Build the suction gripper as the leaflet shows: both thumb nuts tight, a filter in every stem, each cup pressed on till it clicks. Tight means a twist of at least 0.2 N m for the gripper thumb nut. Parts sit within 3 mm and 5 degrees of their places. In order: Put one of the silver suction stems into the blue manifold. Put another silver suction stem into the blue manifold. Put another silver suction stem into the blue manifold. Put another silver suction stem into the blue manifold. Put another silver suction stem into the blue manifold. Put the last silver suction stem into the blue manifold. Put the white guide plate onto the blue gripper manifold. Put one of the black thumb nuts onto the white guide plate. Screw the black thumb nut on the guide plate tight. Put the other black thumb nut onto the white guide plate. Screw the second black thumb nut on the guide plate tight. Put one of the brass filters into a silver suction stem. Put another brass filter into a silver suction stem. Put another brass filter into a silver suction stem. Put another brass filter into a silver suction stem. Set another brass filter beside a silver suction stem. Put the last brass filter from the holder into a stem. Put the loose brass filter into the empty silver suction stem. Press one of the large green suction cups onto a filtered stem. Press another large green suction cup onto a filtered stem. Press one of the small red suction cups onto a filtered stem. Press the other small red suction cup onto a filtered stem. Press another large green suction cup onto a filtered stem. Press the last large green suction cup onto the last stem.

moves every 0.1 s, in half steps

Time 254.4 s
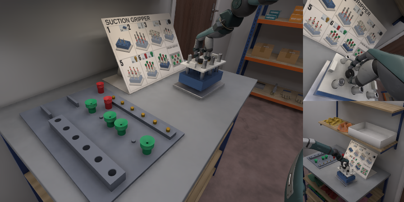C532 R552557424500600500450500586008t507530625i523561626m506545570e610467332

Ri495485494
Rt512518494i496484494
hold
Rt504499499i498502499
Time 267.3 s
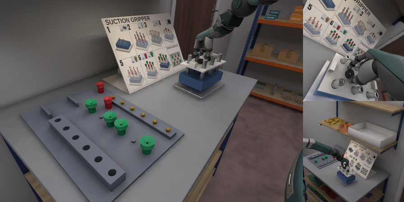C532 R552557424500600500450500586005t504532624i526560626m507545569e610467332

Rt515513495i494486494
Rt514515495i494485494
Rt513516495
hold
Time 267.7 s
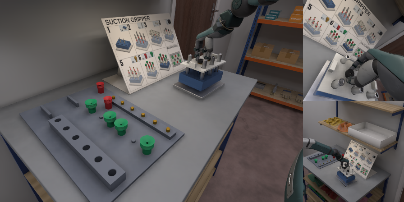C532 R552557424500600500450500586011t513528625i517563626m507545570e610467332

Rt503499500i498501500
Rt501496499i498504499
Rt500495499i499505499
Rt497497500i504503500
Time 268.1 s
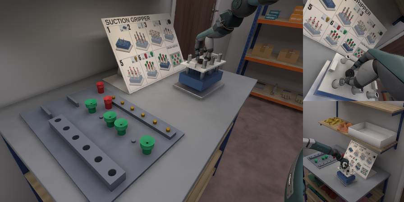C532 R552557424500600500450500586015t515526624i515566625m507545570e610467332

Rt489500500i510500500
Rt485506500i515495500
Rt485509500i513492500
Rt494510500i507491500
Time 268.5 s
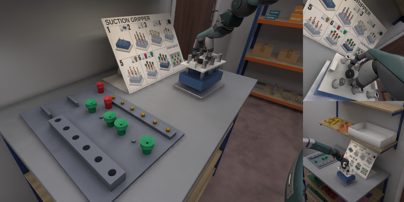C532 R552557424500600500450500586011t501528624i530563625m507545570e610467332

Rt504512499i497488498
Rt512515498i491484495
Rt515509499
Ri493489496
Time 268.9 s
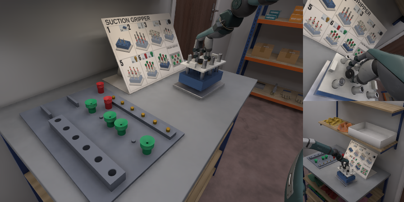C532 R552557424500600500450500586001t502535624i528557625m507545570e610467332

Ri494489495
Rt513510497i494488494
Rt513512496i494488494
Rt514513495i493487494
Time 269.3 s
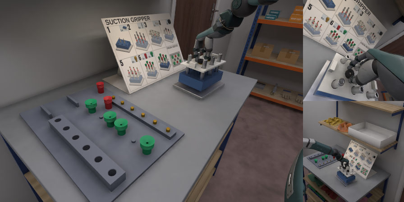C532 R552557424500600500450500586006t506532624i526559625m507545570e610467332

Ri493486494
Rt513515495
Ri497485494
Rt504499499i497501500
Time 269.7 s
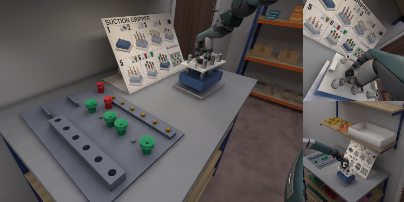C532 R552557424500600500450500586010t514528625i517562625m507545570e610467332

Rt503497499i498504500
Rt501495499i499505500
Rt498497500i501504500
Rt492499500i508501500
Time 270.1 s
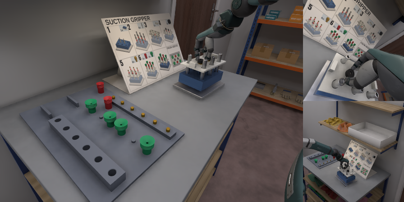C532 R552557424500600500450500586017t515524624i515567625m507545570e610467332

Rt486504500i514497500
Rt485508500i515493500
Rt490509500i509492499
Rt500511500i501489499
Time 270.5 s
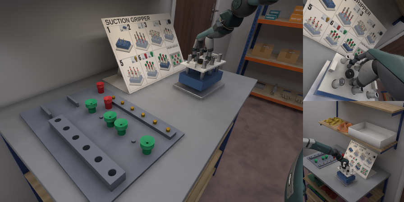C532 R552557424500600500450500586009t499530624i531562625m507545570e610467332

Rt509514499i493486496
Rt513515498i491484495
Rt513509499i492488496
Rt513509499
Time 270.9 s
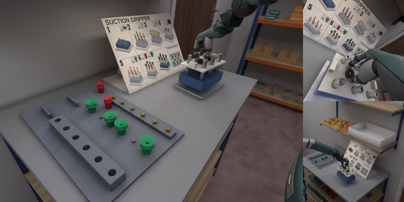C532 R552557424500600500450500586001t502535624i529557625m507545570e610467332

Rt514509498i493488495
Rt514511497i493488494
Rt514512496i493487494
Rt514514495i493487493
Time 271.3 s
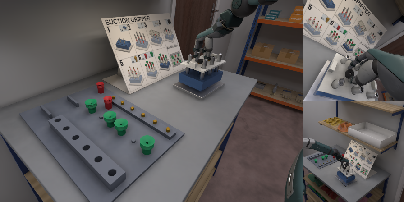C532 R552557424500600500450500586007t506531625i524560626m507545570e610467332

Rt514515495
Rt513517494i496485494
hold
Rt504499499i497502500
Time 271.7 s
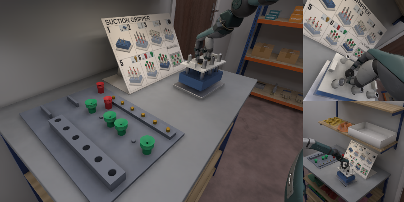C532 R552557424500600500450500586011t514528625i516563625m507545570e610467332

Rt502496500i498505500
Rt501496500i500505500
Rt496498500i505502500
Rt488501500i511498500
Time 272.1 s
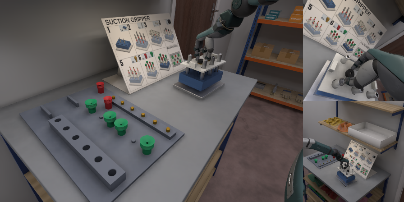C532 R552557424500600500450500586017t515524624i516568625m507545570e610467332

Rt484506500i515494500
Rt486508500i512492500
Rt496510499i505491499
Rt506513499i496487497
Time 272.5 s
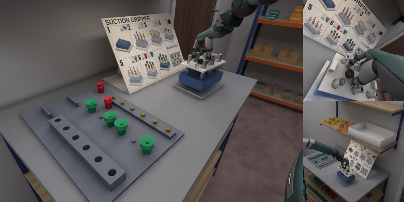C532 R552557424500600500450500586007t498531624i532560625m507545570e610467332

Rt513516498i491484495
Rt514509500i492487496
Rt514509499
Rt514510498i493488495
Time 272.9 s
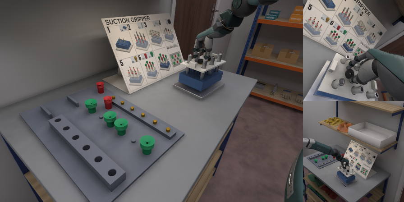C532 R552557424500600500450500586003t503533625i529558626m507545570e610467332

Rt514511497i493488494
Rt514512496i492487494
Rt514513495i492487493
Rt514514495i493486494
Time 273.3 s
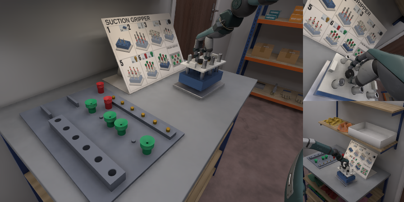C532 R552557424500600500449500586008t507530624i523561626m507545570e610467332

Rt513516495
Rt512517495i498484495
Rt507499500i497501500
Rt507496500i497504500
